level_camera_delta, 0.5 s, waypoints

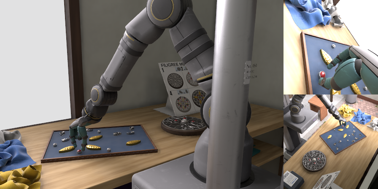R -209 338 771, -2 100 1, -81 -2 58, 14, tips 13 20 105, 13 58 106, 5 36 62. Base. Camera 373, 0 21 98, 100 0 0

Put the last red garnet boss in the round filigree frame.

R501515500500500499501t500500500i500500500m500500500 B500500500
